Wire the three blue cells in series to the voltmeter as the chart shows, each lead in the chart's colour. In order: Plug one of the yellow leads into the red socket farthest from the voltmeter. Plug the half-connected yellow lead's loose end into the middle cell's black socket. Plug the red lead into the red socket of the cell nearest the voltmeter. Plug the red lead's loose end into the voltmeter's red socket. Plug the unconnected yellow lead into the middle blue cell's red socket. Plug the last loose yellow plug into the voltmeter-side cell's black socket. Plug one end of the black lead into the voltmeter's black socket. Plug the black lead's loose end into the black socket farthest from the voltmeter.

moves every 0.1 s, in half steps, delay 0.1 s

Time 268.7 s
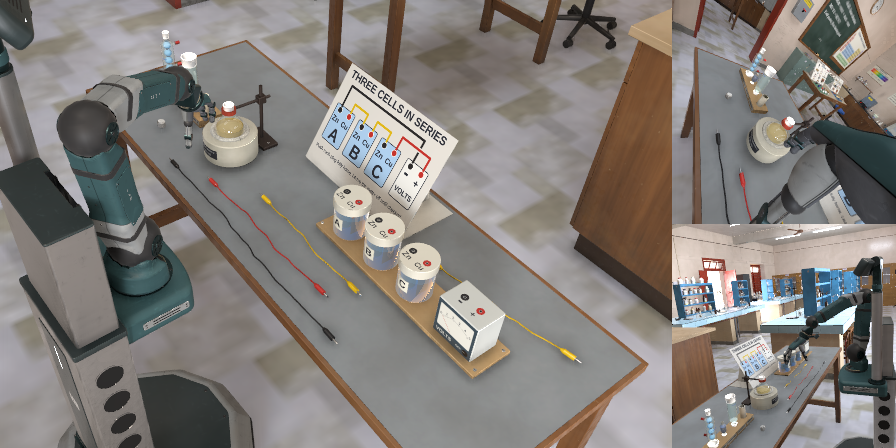C543 R426768613499600500526500596096t515488623i521606624m504606625e401688503

hold
Rm500498500
Ri498500500m500481499
Ri496500500m500456485
Ri495500500m501446462
Rm502460457
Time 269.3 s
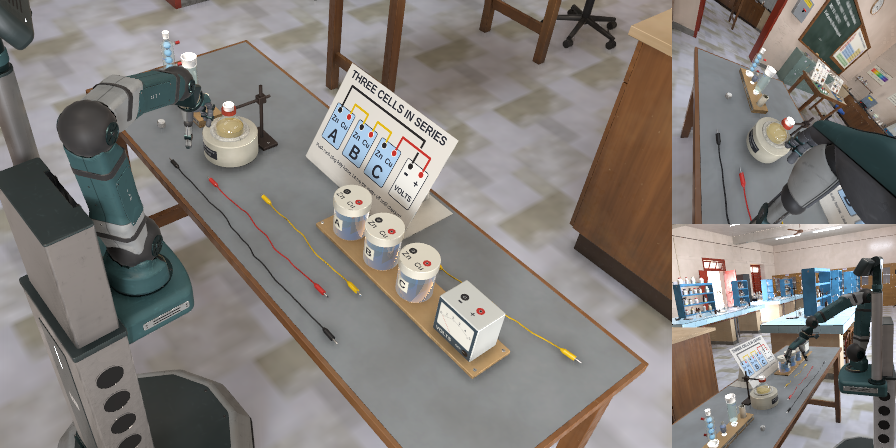C543 R426768613499600500526500596085t515488623i518605624m504571617e401688503

Ri498500500m502483470
Rm501496488
Rm500499494
Rt500501500i500499500m500500495
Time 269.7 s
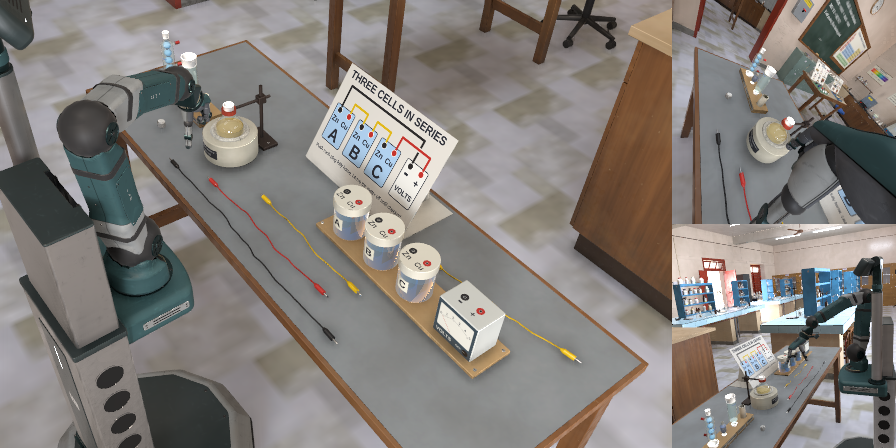C543 R426768613499600500526500596072t515488623i516605624m506543579e401688503

R508510499500502500500t500512501i500489501
R520524499502506500500t500513501i500487501
R536544497502512500500t500513499i499485495
R554562494504518502500t500511493i500486487
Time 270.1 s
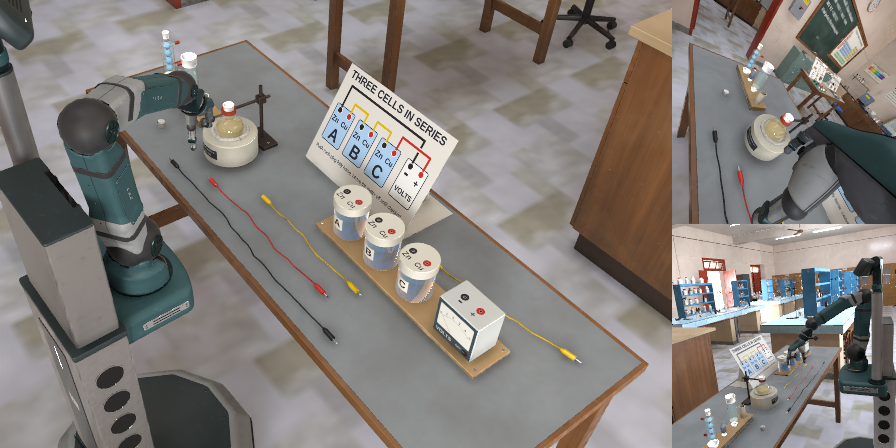C543 R429772613499600501529499596054t515500624i516593625m506543574e401688504

R566572495506526504500t500513485i500487484
R572576493506530506500t500510485i501490489
R578576492509536509500t501511489i501491495
R582574492511542513500t501511495i501491498
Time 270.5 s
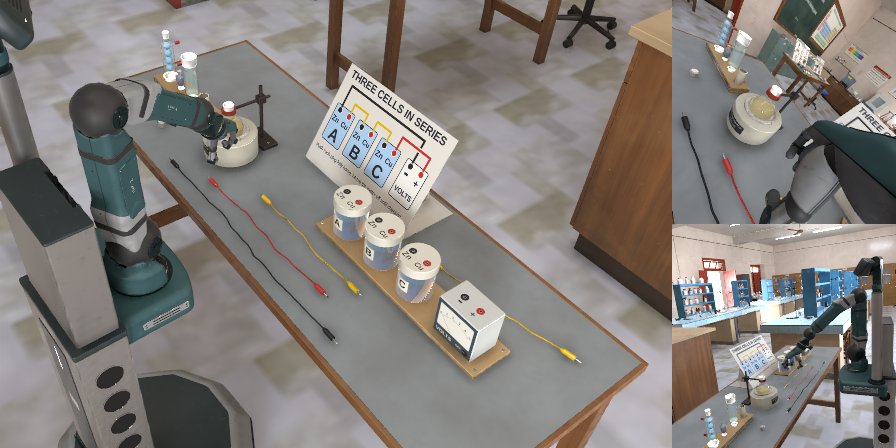C543 R442788613496600505548498588030t516515609i516575609m506543574e403687514

R581572490513546515500t501509498i501494499
R583568488513550517500t501508500i501495500
R577564486513546517500t500501499i501495498m500500499
R567560485513540513500t500498500i500498500m500500501
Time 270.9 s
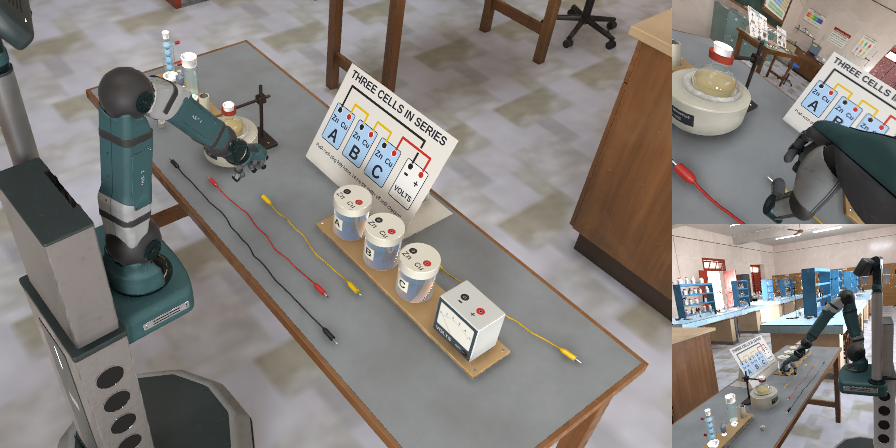C543 R458803612486598517576499566014t517526607i517567608m506543574e412687530

R553550486511530507500t500501500m500500501
R539538487508520503500
R525522490504512502500t501506498i501494498m500500498
R512508495t501512495i502488494m500500497
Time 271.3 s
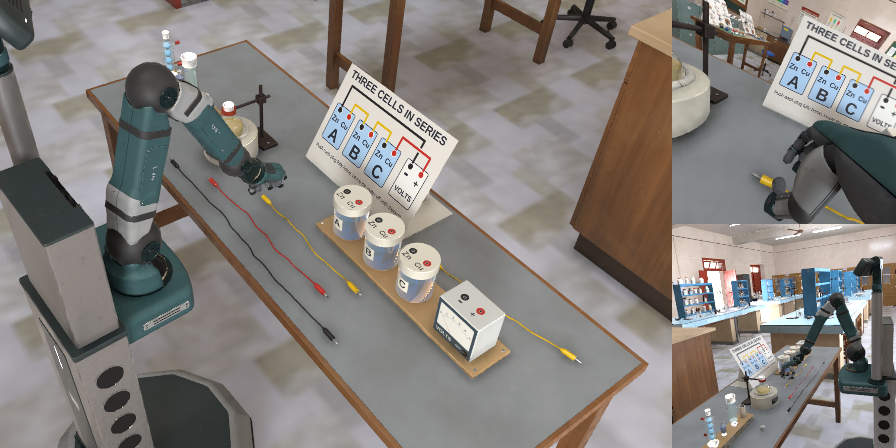C543 R468813610485595526587500550012t517527606i517566607m506543575e421691540

Rt501500500i500501500m500501500
R502500498t500497502i499506503m500500502
Rm500500502
hold
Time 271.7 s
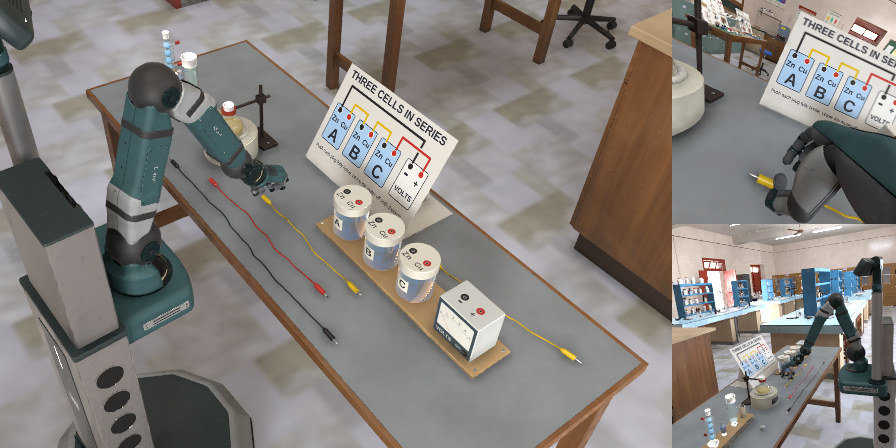C543 R468813610485595527587500549009t518530606i518564607m506544574e422691540

Rt500499500
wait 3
R500518502
R498534504
R498540506500498500500
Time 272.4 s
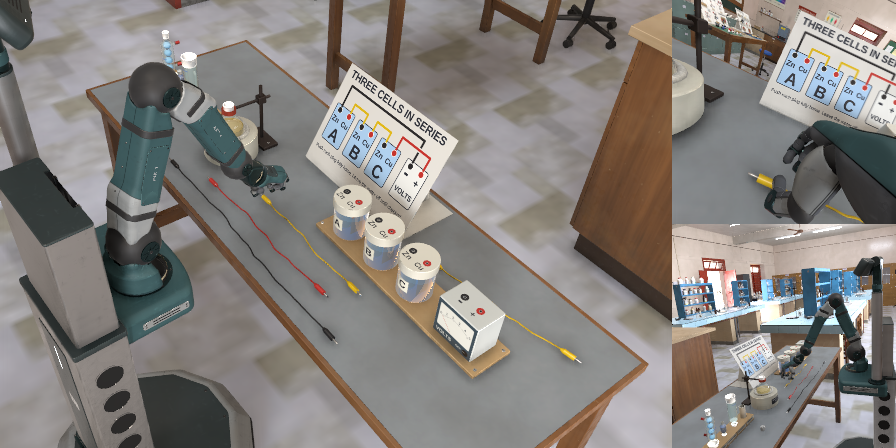C543 R468815610485595527587500549011t518528606i518566608m506543574e423692542

R498538504t500505500i501495500
R498532502
R500522500i500495500
R500512500i500495500
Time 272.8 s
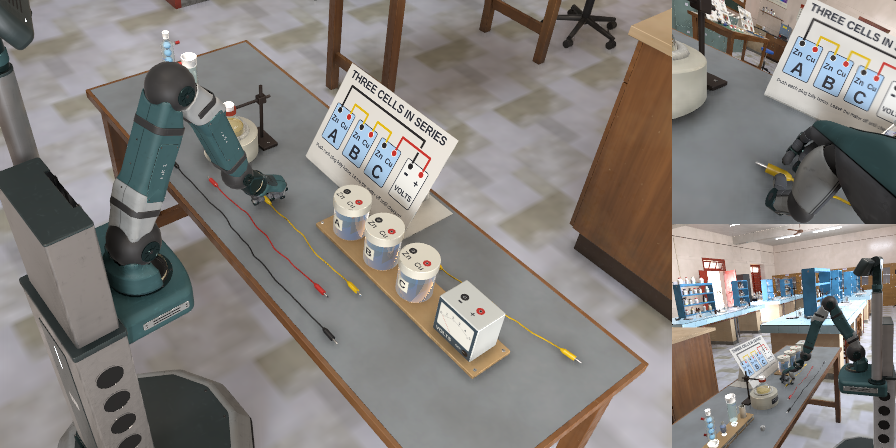C543 R468823611485595526587500549006t518532606i518562608m506543574e428695548

Rt500501500i500495500
Rt500502500i501495500
Rt500498500i500499499
Rt501503498i501495497m500500498
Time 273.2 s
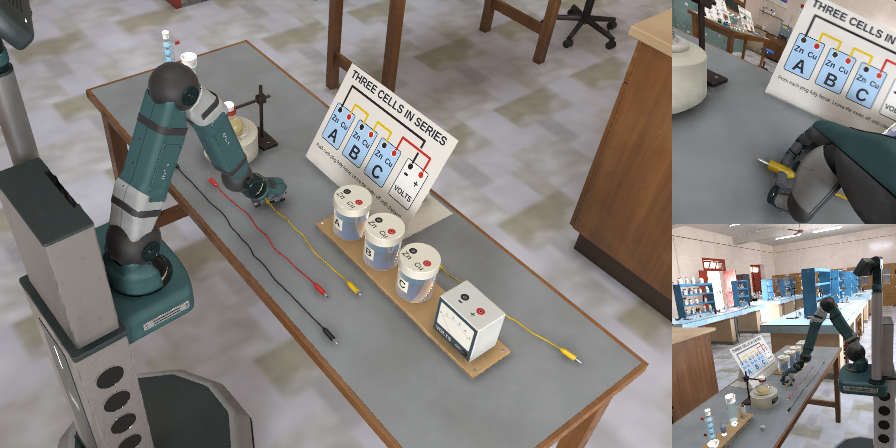C543 R468824611485595527587500549002t518534606i518557609m506543574e429696550

Rt501509495i502491494m500500497
Rt501513493i502489493m500500497
Rm500500497
Rt501513494i502488494m500500497
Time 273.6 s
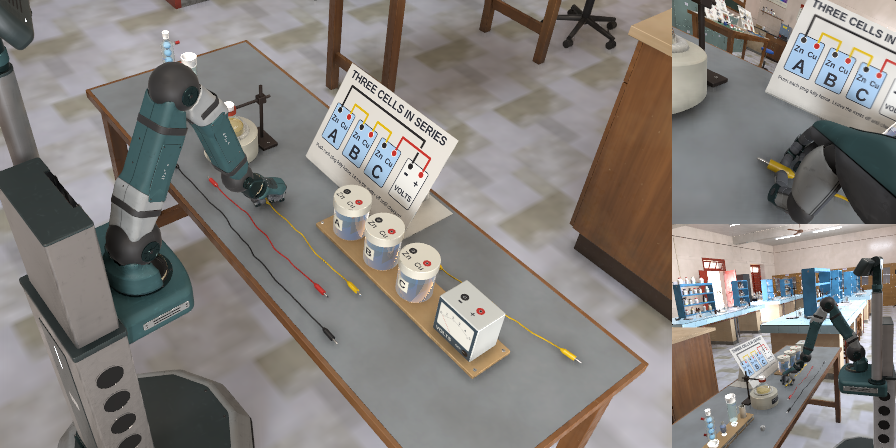C543 R468825611485595527587500549000t518535605i519556607m506543572e429696550

Rm500500497
R500498500m500500497
Rm500500497
hold
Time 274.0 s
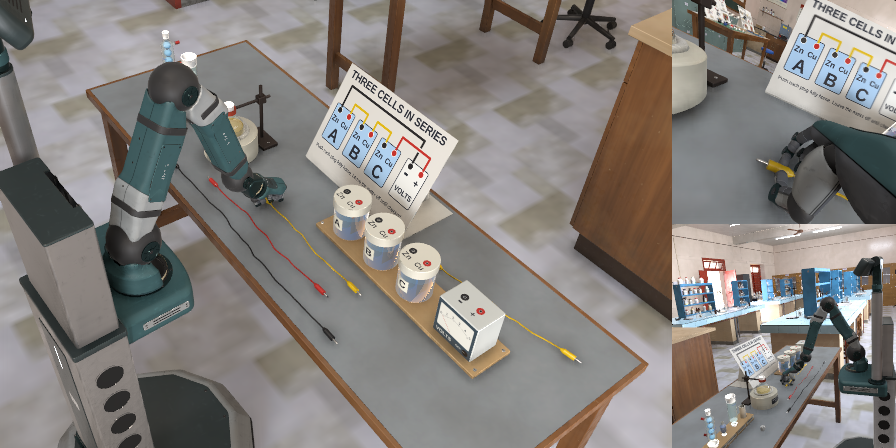C543 R468824611485595527587500549000t518535606i521555608m506544568e429696550

Rm500500497
R500496498
R500488498
R500478500t502513492m500501498
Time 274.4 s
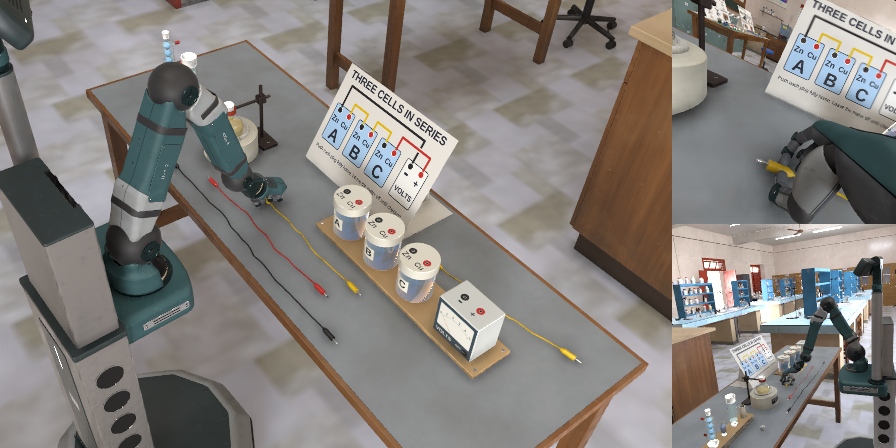C543 R468824611485595527587500549000t518535606i522555608m506544565e429696549

R500470500
R500464500
R500460500
R500474500
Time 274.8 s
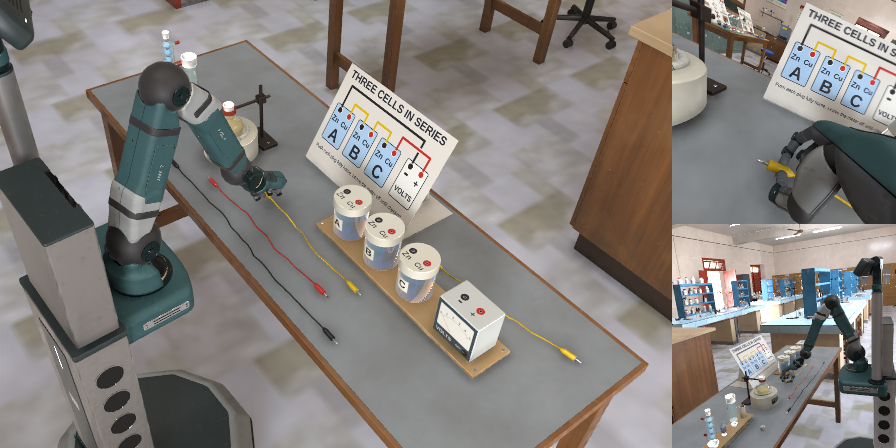C543 R468818611485595527587500549000t518535606i522555608m506545562e425693544

R500490500
hold
hold
hold
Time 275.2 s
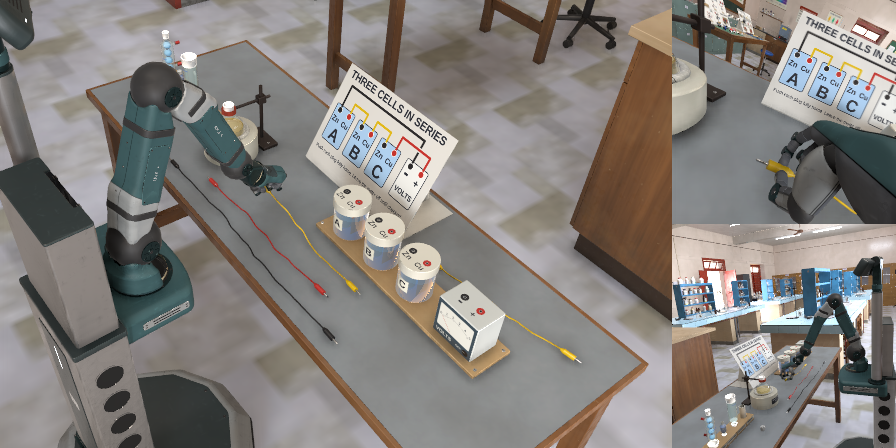C543 R468814611485595527587500549000t518535606i522555608m506545562e423692542

hold
Rt503513492
hold
hold
hold
